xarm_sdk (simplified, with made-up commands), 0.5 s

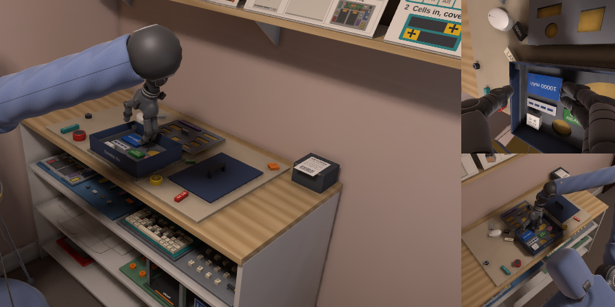R 647 -74 89, -9 44 -89, 19 -87 -45, 93, tips 0 -58 177, 15 56 178, -15 57 178. Base. Camera 12 -1432 782, 55 69 -47, 80 -59 7
arm.set_servo_cartesian([647.1, -73.6, 88.7, -153.3, -0.2, 12.0])
arm.set_gripper_position(516)
arm.move_thumb(0.0, -58.5, 176.6)
arm.move_index(15.2, 56.5, 178.5)
arm.move_middle(-15.2, 56.6, 178.1)
base.move(0.0, 0.0, 0.0)

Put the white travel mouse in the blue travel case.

arm.set_servo_cartesian([647.4, -73.8, 97.4, -153.3, -0.2, 12.0])
arm.move_thumb(0.0, -59.1, 176.6)
arm.move_index(15.2, 56.8, 178.7)
arm.move_middle(-15.2, 56.9, 178.3)
